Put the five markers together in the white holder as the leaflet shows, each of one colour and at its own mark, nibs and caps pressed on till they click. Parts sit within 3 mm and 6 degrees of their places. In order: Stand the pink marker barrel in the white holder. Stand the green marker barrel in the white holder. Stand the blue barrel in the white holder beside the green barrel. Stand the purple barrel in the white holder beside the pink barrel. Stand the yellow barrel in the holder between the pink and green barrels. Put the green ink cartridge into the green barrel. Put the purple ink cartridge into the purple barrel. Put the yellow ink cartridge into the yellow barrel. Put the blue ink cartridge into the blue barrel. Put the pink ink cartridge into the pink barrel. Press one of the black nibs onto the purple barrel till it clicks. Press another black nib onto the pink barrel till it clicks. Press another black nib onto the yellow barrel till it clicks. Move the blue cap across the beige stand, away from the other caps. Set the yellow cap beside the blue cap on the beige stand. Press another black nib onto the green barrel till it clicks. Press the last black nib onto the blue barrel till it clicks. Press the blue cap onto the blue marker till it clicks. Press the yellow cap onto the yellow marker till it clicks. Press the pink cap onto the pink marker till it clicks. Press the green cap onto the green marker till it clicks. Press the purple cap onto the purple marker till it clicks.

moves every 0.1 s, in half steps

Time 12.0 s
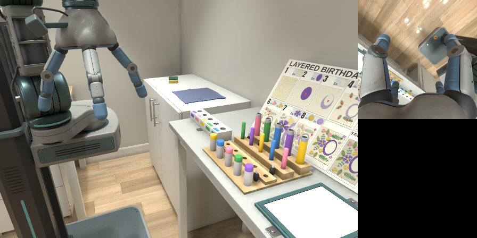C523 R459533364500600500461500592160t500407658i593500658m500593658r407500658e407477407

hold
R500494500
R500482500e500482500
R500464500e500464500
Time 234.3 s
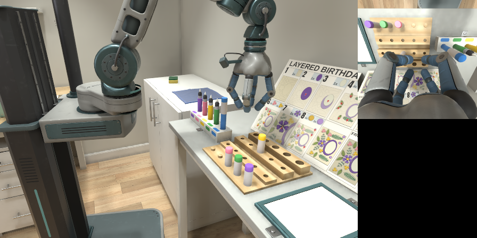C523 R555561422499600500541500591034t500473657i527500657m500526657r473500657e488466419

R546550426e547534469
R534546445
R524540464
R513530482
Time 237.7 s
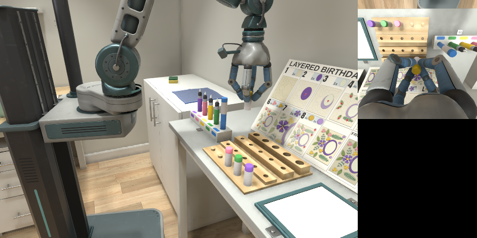C523 R552552429501600500541500591014t500482656i515500656m500515656r482500656e484464421

R452468591
R453472592
R453472592i468499477m499468477r535499476e474494515
R451476593
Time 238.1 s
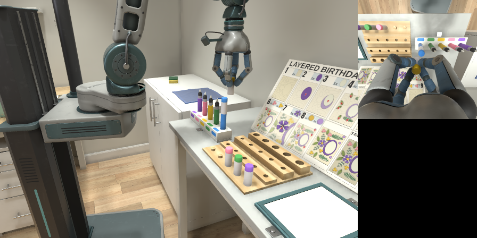C523 R542546448501600500541500591014t500482656i515500656m500515656r482500656e476461425

R451482593
R455496589
R462514576
R471526555i468499477m499468477r535499475
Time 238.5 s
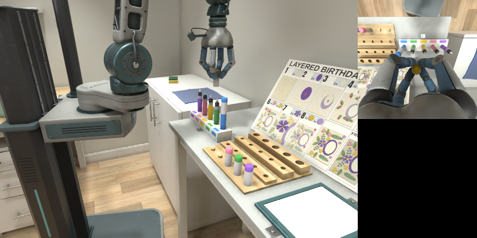C523 R532545466500600499541500591014t500482656i515500656m500516656r482500656e473460429

R482534533i468499477m499468477r535499475
R491532516i468499477m499468477r535499475
R498524505i468499477m499468477r535499475
R500514500i468499477m498468477r535499475
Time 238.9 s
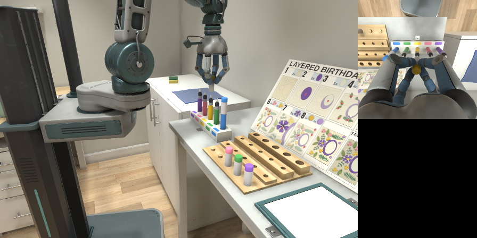C523 R530551471500600500541500591014t500482656i515500656m500515656r482500656e475461432

R500508500i468499477m498468477r535499475
Ri468499477m498468477r535499475
Ri468499477m498468477r535499475
Ri468499477m498468477r535499475
Ri468499477m498468477r535499475
Ri468498477m498468477r535499475
Ri468498477m498468477r535498475
Ri468498477m498468477r535498475
R500502500i468498477m498468477r535498475
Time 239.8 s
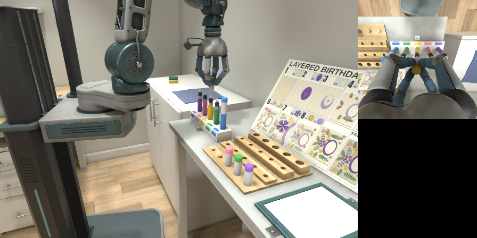C523 R530552471500600500541500591014t500482656i515500656m500515656r482500656e475461432

R499512498i468498477m498468477r535498475
R499522498i468498477m498468477r535498475
R499532498i468498477m498468477r535498475
R500538500i468498477m498468477r535498475
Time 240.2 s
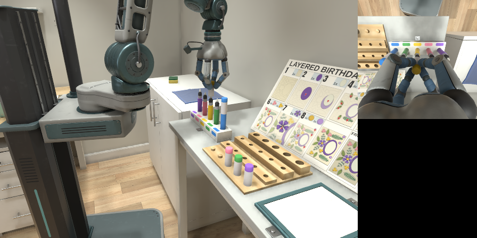C523 R530556471500600500541500591014t500482656i515500656m500515656r482500656e477461433

R500536500i468498478m498468478r535498475
R499532498t499523486i468498478m498468478r535498475
R499528498t499523486i468498478m498468478r535498475
R500524500t499523486i468498478m497468478r535498475
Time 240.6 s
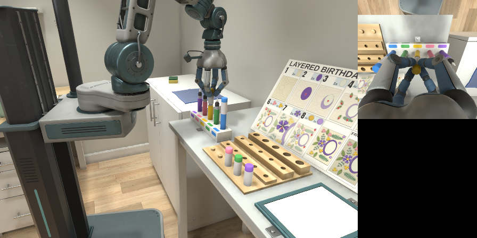C523 R530563471500600500541500591014t500482656i515500656m500516656r482500656e479462434

R500520500t499523486i468498478m497468478r536498475
R500516500i468498478m497468478r536498475
R499518498t499522486i468498478m497468478r535498475
R500520500i468498478m497468478r535498475
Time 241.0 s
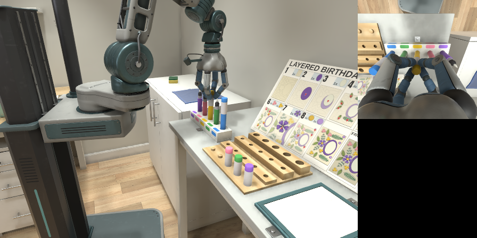C523 R530565471501600500541499591014t500482656i515500656m500515656r482500656e480462435

R499520498t500522487i467500476m500467476r534500476
R499518498
R498510496
R499502498
R499500498
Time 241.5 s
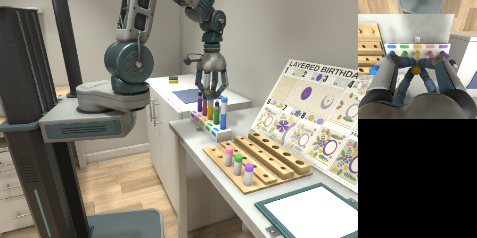C523 R530565471500600500541500591014t500482656i515500656m500515656r482500656e480462435

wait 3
Rt500512494i482500490m500482490r519500490
Rt500501500i499500500m500501500r499500500
Rt500498500i502500500m500502500r498500500
Rt500496500i504500500m500503500r497500500
hold
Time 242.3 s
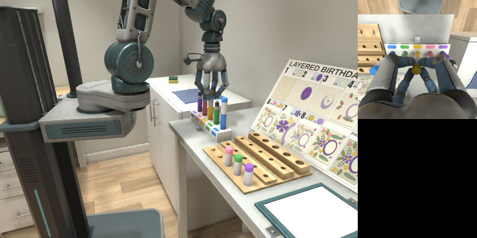C523 R530565471500600500541500591020t500479656i518500657m500518656r479500657e480462435

hold
Rt500501500i503500500m500503500r499500500
Rt500499500i504500500m500505500r498500500
Rt500498501i504500501m500505501r498500501
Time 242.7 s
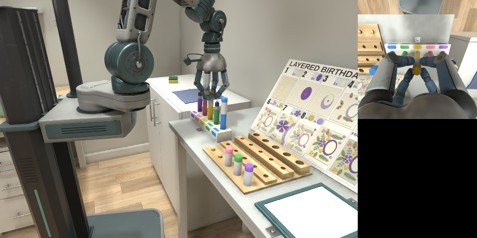C523 R530565471500600500541500591024t500478656i521500656m500521656r477500657e480462435

Ri503500501r498500501
Ri502500501m500502501
hold
Ri501500500
R500498500i501500500
R500488500
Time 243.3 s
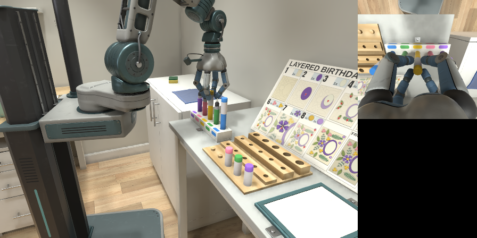C523 R530565471500600500541500591030t500476657i525500657m500524657r476500657e480462435

R500474500
R501454497
R501442490t500498500i502500500m500502500r498500500
R503448469
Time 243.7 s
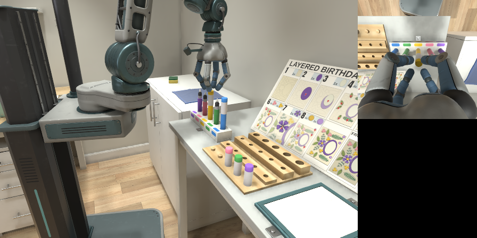C523 R530555469500600500541500591031t500475657i526500657m500525657r475500657e476461432

R504462445
R506480419
R507494400
R508508390
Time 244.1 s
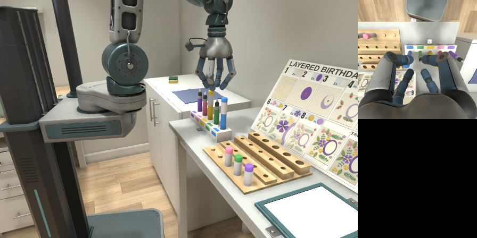C523 R531551451500600500541500591033t500474657i527500658m500526657r474500657e470460425

R510514389
R509518392
R509520392
R508522390
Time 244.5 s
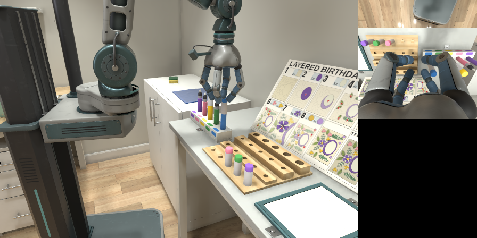C523 R533555428500600501541500591033t500474657i527500658m500526657r474500657e469460418

R507526393e506508465
R507536398
R507546405
R508556423
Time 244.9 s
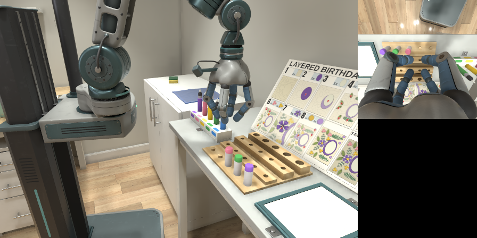C523 R535564407499600501541500591033t500474657i527500658m500526657r474500657e472462411

R505564443
R501558465
R502548483
R502534495
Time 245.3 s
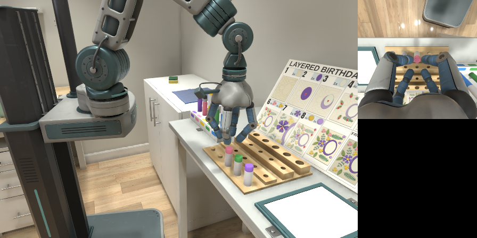C523 R535575401499600500541500591033t500474657i527500658m500526657r474500657e478466407

R499522498
R500510500
hold
R501502502
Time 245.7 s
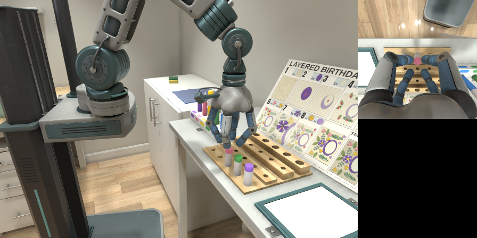C523 R535577400500600500541500591033t500474657i527500658m500526657r474500657e480466407

hold
hold
hold
R500512500
R499526498t500504500i495500500m500495500r505500500
